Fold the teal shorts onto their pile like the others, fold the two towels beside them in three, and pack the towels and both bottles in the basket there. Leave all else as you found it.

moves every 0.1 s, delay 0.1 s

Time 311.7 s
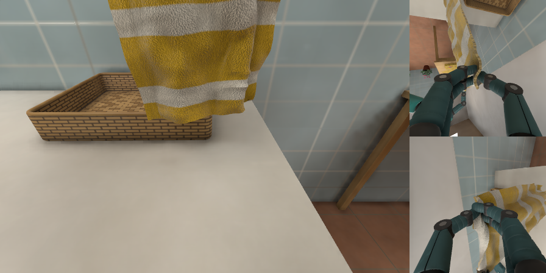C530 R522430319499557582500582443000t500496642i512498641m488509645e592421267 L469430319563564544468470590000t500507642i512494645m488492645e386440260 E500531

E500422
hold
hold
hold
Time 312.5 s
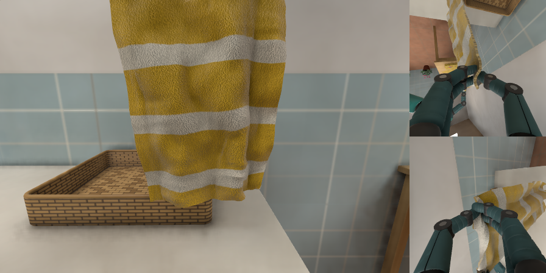C512 R522438318500557582500582443000t500496642i512498641m488509645e592429265 L469438318564564543469470590000t500507642i512494645m488492645e386448260 E500512

hold
hold
hold
hold
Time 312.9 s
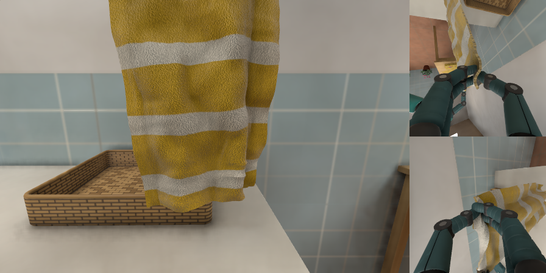C512 R522438318500557582500582443000t500496642i512498641m488509645e592429265 L469438318564564543469470590000t500507642i512494645m488492645e386448260 E500512

hold
hold
hold
hold
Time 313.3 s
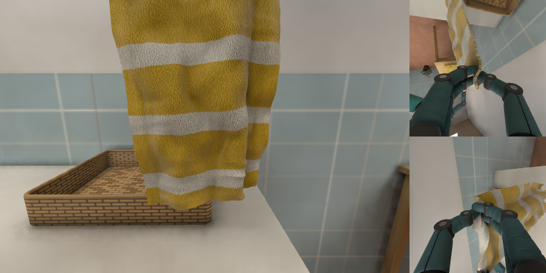C512 R522438318500557582500582443000t500496642i512498641m488509645e592429265 L469438318564564543469470590000t500507642i512494645m488492645e386448260 E500512

hold
hold
hold
hold
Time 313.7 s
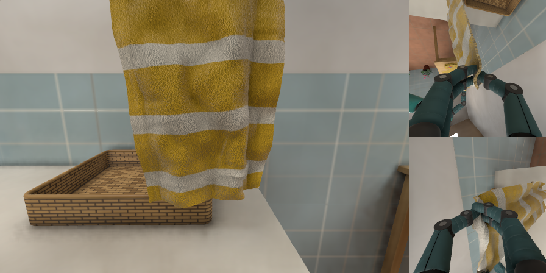C512 R522438318500557582500582443000t500496642i512498641m488509645e592429265 L469438318564564543469470590000t500507642i512494645m488492645e386448260 E500512

hold
hold
hold
hold
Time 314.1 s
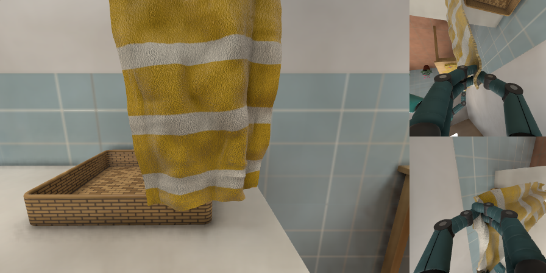C512 R522438318500557582500582443000t500496642i512498641m488509645e592429265 L469438318564564543469470590000t500507642i512494645m488492645e386448260 E500512

hold
hold
hold
hold
B499502500
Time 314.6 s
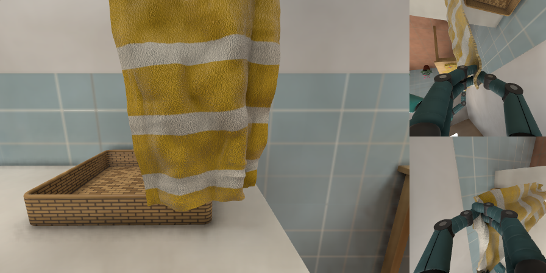C512 R522438318500557582500582443000t500496642i512498641m488509645e592429265 L469438318564564543469470590000t500507642i512494645m488492645e386448260 E500512

B497506500
B495511500
B492517500
B489522500
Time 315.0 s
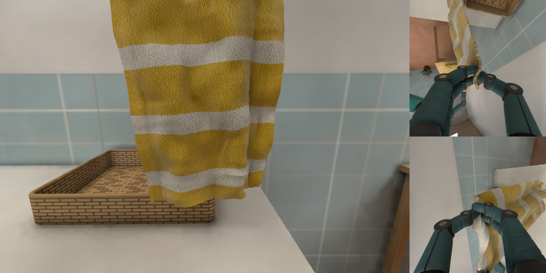C512 R522438318500557582500582443000t500496642i512498641m488509645e593429266 L469438318563564543469470590000t500507642i512494645m488492645e386448260 E500512

B487526500
B486529500
B484532500
L499500500 B483534500
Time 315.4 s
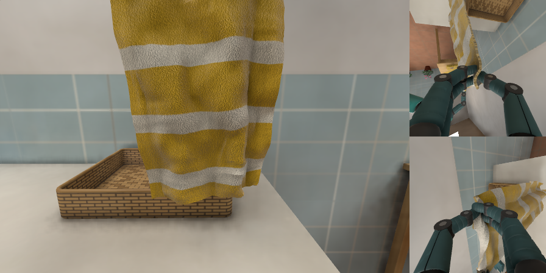C512 R522438318500557582500582443000t500496642i512498641m488509645e594429266 L469438318564564543469470590000t500507642i512494645m488492645e388448261 E500512

B482536500
B482536500
B482536500
B483535500
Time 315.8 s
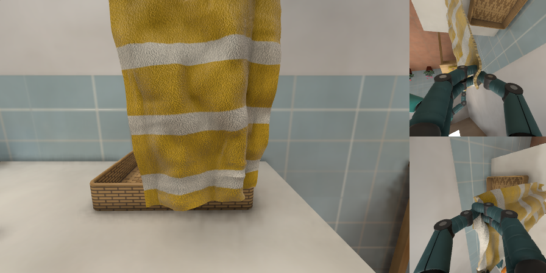C512 R522438318500557582500582443000t500496642i512498641m488509645e593429265 L469438318564564543469470590000t500507642i512494645m488492645e386448260 E500512

B484533500
B486530500
B487527500
B489523500
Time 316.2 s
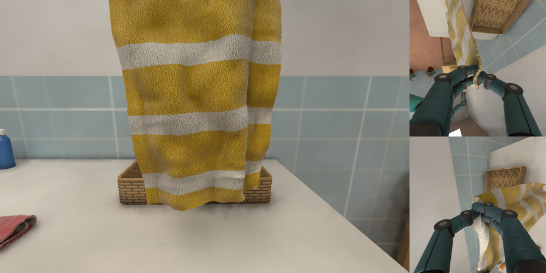C512 R522438318500557582500582443000t500496642i512498641m488509645e594429266 L469438318564564543469470590000t500507642i512494645m488492645e388448261 E500512

B491518500
B493513500
B496508500
hold
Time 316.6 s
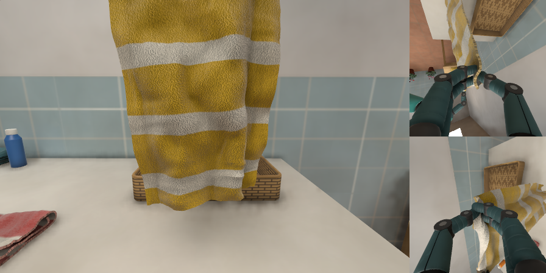C512 R522438318500557582500582443000t500496642i512498641m488509645e593429265 L469438318564564543469470590000t500507642i512494645m488492645e386448260 E500512

hold
hold
hold
hold
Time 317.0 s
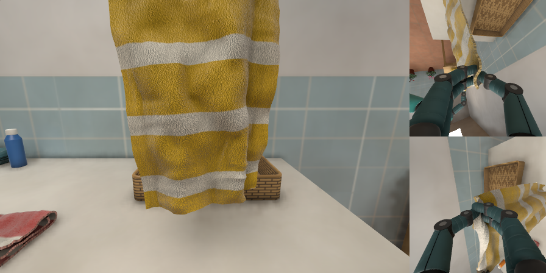C512 R522438318500557582500582443000t500496642i512498641m488509645e592429265 L469438318564564543469470590000t500507642i512494645m488492645e386448260 E500512

hold
hold
hold
hold
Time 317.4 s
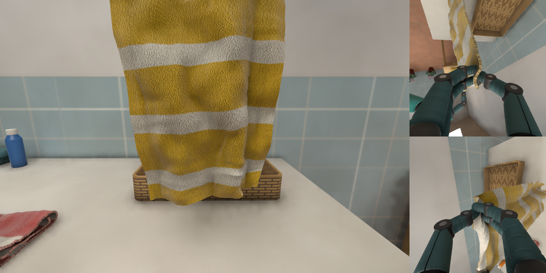C512 R522438318500557582500582443000t500496642i512498641m488509645e592429265 L469438318564564543469470590000t500507642i512494645m488492645e386448260 E500512

hold
hold
hold
hold
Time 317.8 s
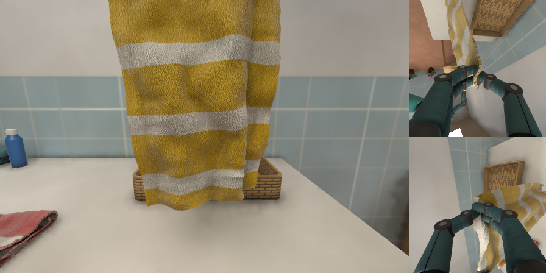C512 R522438318500557582500582443000t500496642i512498641m488509645e592429265 L469438318564564543469470590000t500507642i512494645m488492645e386448260 E500512

R501500500 L499500500
R502500500 L498500500
R503500500 L497500500
R503500500 L497500500
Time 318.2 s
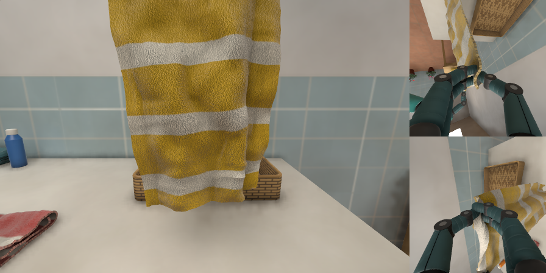C512 R523438318500557582500582443000t500496642i512498641m488509645e593429265 L468438318564564543469470590000t500507642i512494645m488492645e386448260 E500512

R503500500m500481492 L496500500
R504500500 L496500500
R499500500t500517490 L501500500
hold
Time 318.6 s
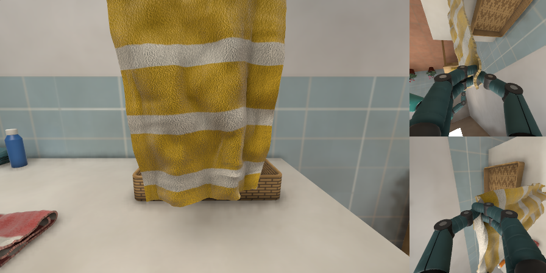C512 R523438318500557582500582443000t500496642i512498641m488509646e593430265 L468438318564564543469470590000t500507642i512494645m488492645e385448259 E500512

hold
Ri500493497
hold
Rt500518489
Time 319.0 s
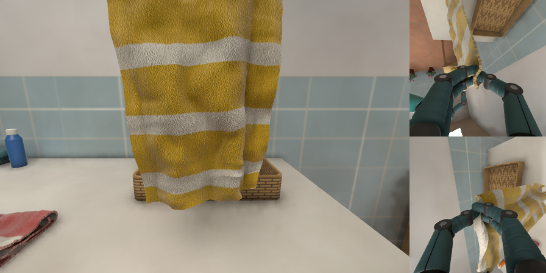C512 R523438318500557582500582443000t500496642i512498641m488509646e593430265 L468438318564564543469470590000t500507642i512494645m488492645e385448259 E500512

Rm500481491
hold
hold
hold
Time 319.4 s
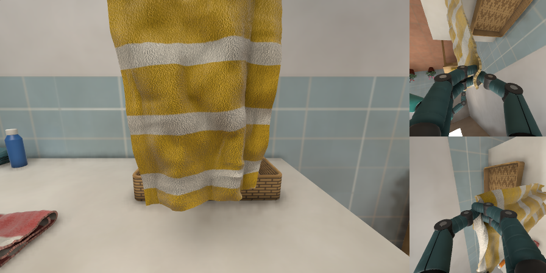C512 R523438318500557582500582443000t500496642i512498641m488509646e593430265 L468438318564564543469470590000t500507642i512494645m488492645e385448259 E500512

hold
hold
hold
hold
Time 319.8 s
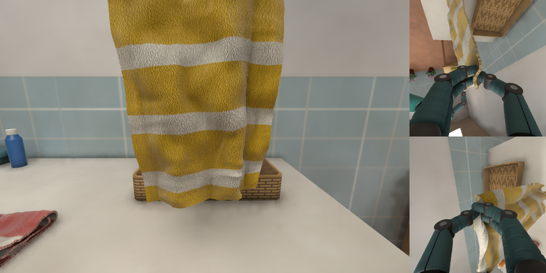C512 R523438318500557582500582443000t500496642i512498641m488509646e593430265 L468438318564564543469470590000t500507642i512494645m488492645e385448259 E500512

hold
hold
hold
hold
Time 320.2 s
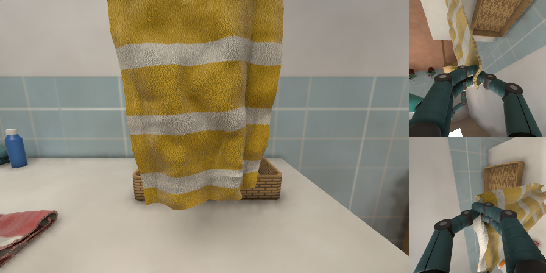C512 R523438318500557582500582443000t500496642i512498641m488509646e593430265 L468438318564564543469470590000t500507642i512494645m488492645e385448259 E500512

hold
hold
hold
hold
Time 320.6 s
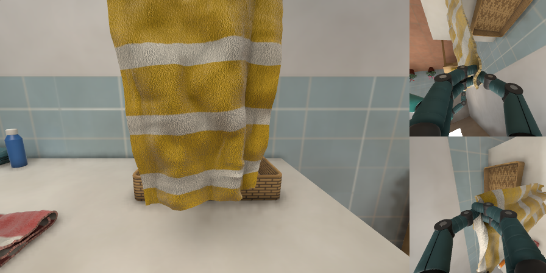C512 R523438318500557582500582443000t500496642i512498641m488509646e593430265 L468438318564564543469470590000t500507642i512494645m488492645e385448259 E500512

hold
hold
hold
hold
